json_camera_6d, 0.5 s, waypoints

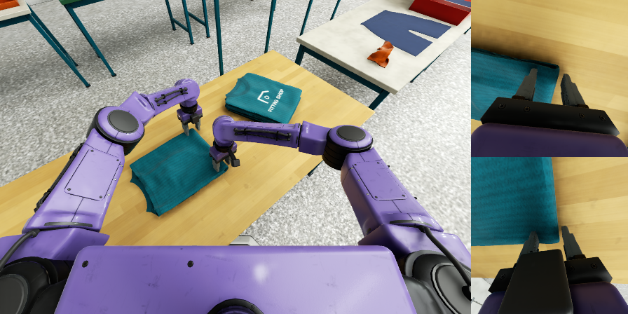R -56 30 733, -11 57 81, 77 -48 43, 49. L -202 -128 823, -10 57 81, 77 -48 43, 49. Base. Head 0 60. Camera 1488, 0 -50 -87
{"right": {"position": [-0.056, 0.030, 0.733], "rotation": [-0.635, -0.669, 0.386, 0.765, -0.477, 0.432], "gripper": 0.049}, "left": {"position": [-0.202, -0.128, 0.823], "rotation": [-0.635, -0.668, 0.388, 0.766, -0.477, 0.431], "gripper": 0.049}, "base": [0.000, 0.000, 0.000], "head": [0.000, 1.048]}

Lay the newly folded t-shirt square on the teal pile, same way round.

{"right": {"position": [-0.055, 0.040, 0.750], "rotation": [-0.633, -0.672, 0.384, 0.767, -0.476, 0.431], "gripper": 0.049}, "left": {"position": [-0.202, -0.118, 0.840], "rotation": [-0.635, -0.670, 0.386, 0.766, -0.478, 0.430], "gripper": 0.049}, "base": [0.000, 0.000, 0.000], "head": [0.000, 1.048]}
